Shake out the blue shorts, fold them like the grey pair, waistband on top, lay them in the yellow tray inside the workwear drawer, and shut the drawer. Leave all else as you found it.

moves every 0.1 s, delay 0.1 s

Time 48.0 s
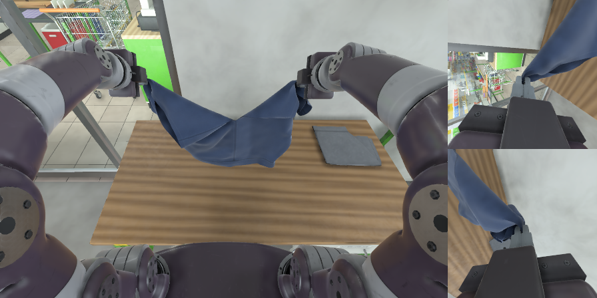C552 R554579371501562578501422562004e546533258 L444579372501562579499579438005e452534258 E500552

hold
hold
hold
hold
hold
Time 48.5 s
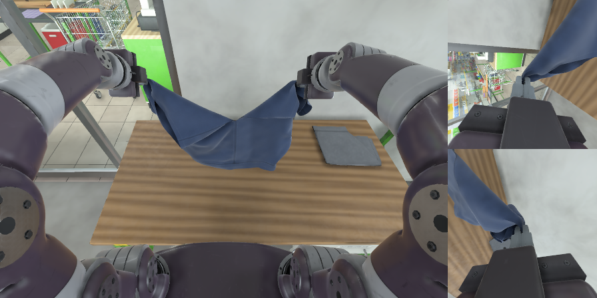C552 R554579371501562578501422562004e546533258 L444579372501562579499579438005e452534258 E500552

hold
hold
hold
hold
hold
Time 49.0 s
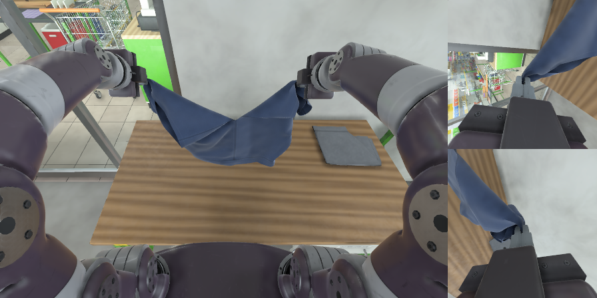C552 R554579371501562578501422562004e546533258 L444579372501562579499579438005e452534258 E500552

hold
hold
hold
hold
hold
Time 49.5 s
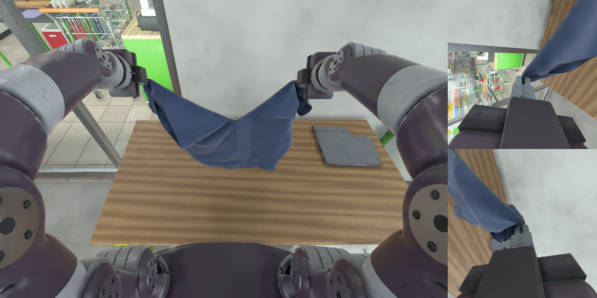C552 R554579371501562578501422562004e546533258 L444579372501562579499579438005e452534258 E500552

hold
hold
hold
hold
hold
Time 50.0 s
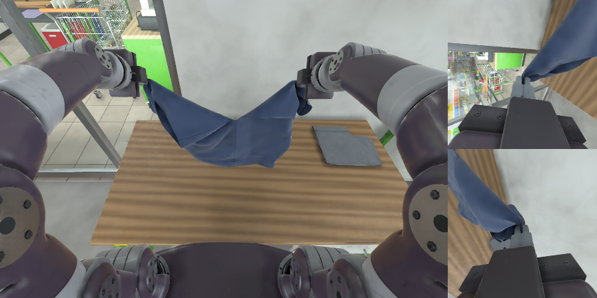C552 R554579371501562578501422562004e546533258 L444579372501562579499579438005e452534258 E500552

hold
hold
hold
hold
hold
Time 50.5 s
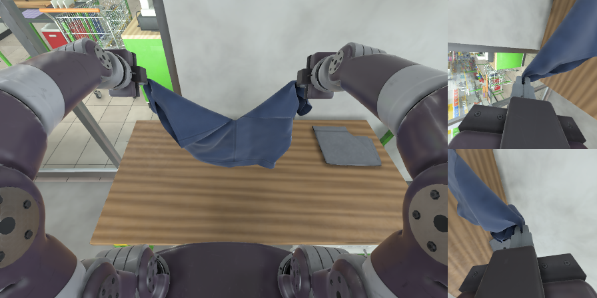C552 R554579371501562578501422562004e546533258 L444579372501562579499579438005e452534258 E500552

hold
hold
hold
hold
R500502487498500500500 L498502487497500500500
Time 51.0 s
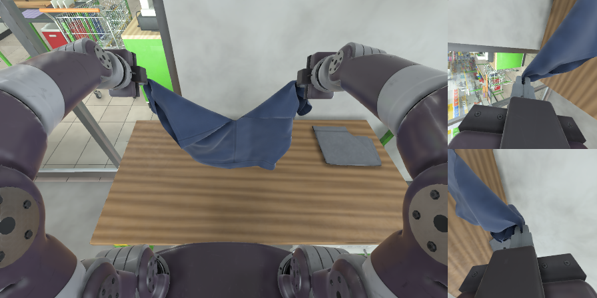C552 R554579371501562578501422562004e546533258 L444579372501562579499579438005e452534258 E500552

R500505474495500500500 L497506474495500500500
R500508467494500500500e498496479 L496508467494500500500e502500488
R500510465493500500500e497496480 L496510465493500500500e504496480
R500513467492500500500e497498481 L496513467493500500500e505497481
R500514468492500500500 L496515469493500501500e505499482
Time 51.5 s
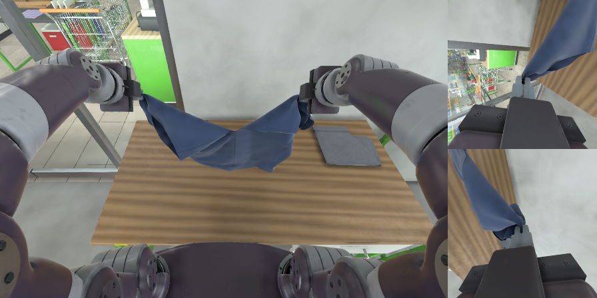C552 R554584356501570572500428570004e545533248 L442585357501570572500572430005e454533248 E500552

R500516469492500500500 L497516469492499501500
R500517468491500500500 L498517468491499500500
R500520466490500500500 L498520467490500500500
R500522465489500501500 L498523466489500500500
R501526465488500501500 L499527465488500500500
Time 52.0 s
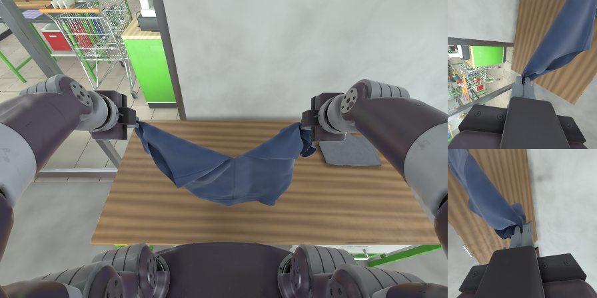C552 R553593341501579562501438579004e543534240 L441593342500579562500562421005e457534241 E500552

R501529466488500500500 L499529466488500500500
R500531472488500500500 L499531472488500501500
R500531480488500500500 L499532481488500501500
R500532495492500500500 L500533496492500500500
R500533510 L500533510
